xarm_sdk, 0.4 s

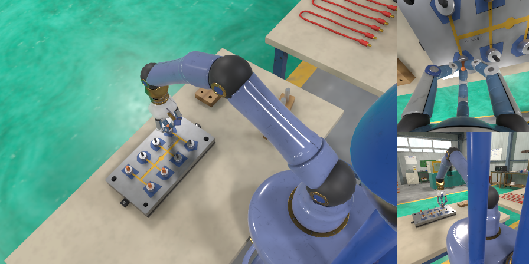R 612 21 921, -1 1 -100, 70 71 0, 7, tips 0 -11 146, 11 6 146, -9 6 146. Base. Camera -5 428 1965, 41 -36 -84, -76 -64 -10
arm.set_servo_cartesian([611.7, 20.7, 920.8, 179.8, -0.8, 135.2])
arm.set_gripper_position(40)
arm.move_thumb(0.0, -11.1, 146.0)
arm.move_index(11.2, 5.6, 146.3)
arm.move_middle(-8.6, 5.6, 146.3)
base.move(0.0, 0.0, 0.0)

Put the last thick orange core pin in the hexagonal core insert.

arm.set_servo_cartesian([611.9, 20.8, 925.9, 179.9, -0.8, 135.2])
arm.set_gripper_position(94)
arm.move_thumb(0.0, -18.6, 145.8)
arm.move_index(17.2, 9.5, 146.2)
arm.move_middle(-15.5, 9.4, 146.2)
